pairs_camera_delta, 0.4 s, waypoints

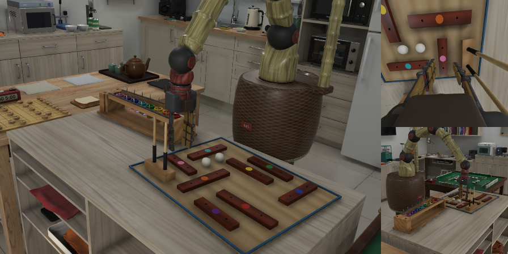R -37 52 1215, -4 92 40, -80 21 -56, 48. Base. Camera 607, 5 -92 -38

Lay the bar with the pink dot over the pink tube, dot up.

position x=+4 y=+56 z=+23 rotation rx=-0.5 ry=-0.4 rz=+0.0 | base forward=+0 left=+0 turn_left=+0.0
